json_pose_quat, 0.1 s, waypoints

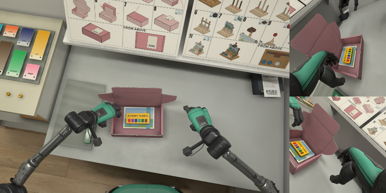R 519 -160 994, 25 10 -96, 89 36 27, 41, tips 15 8 124, 15 85 125, 6 44 74, -10 40 66, -21 39 60. L 512 166 937, -2 -5 -100, -64 76 -2, 55, tips 15 -12 124, 21 -81 125, 4 -82 125, -13 -83 122, -28 -84 109. Base. Camera 286 15 2018, 30 1 -95, 3 -100 0
{"right": {"position": [0.519, -0.160, 0.994], "rotation": [0.076, 0.554, 0.822, 0.111], "gripper": 0.041, "thumb": [0.015, 0.008, 0.124], "index": [0.015, 0.085, 0.125], "middle": [0.006, 0.044, 0.074], "ring": [-0.010, 0.040, 0.066], "little": [-0.021, 0.039, 0.060]}, "left": {"position": [0.512, 0.166, 0.937], "rotation": [0.020, 0.342, -0.939, 0.020], "gripper": 0.055, "thumb": [0.015, -0.012, 0.124], "index": [0.021, -0.081, 0.125], "middle": [0.004, -0.082, 0.125], "ring": [-0.013, -0.083, 0.122], "little": [-0.028, -0.084, 0.109]}, "base": [0.000, 0.000, 0.000]}

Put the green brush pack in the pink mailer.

{"right": {"rotation": [0.076, 0.553, 0.823, 0.109], "index": [0.015, 0.086, 0.125]}, "left": {"position": [0.513, 0.189, 0.938], "rotation": [0.023, 0.261, -0.965, 0.021], "index": [0.021, -0.082, 0.125], "ring": [-0.013, -0.082, 0.122]}}
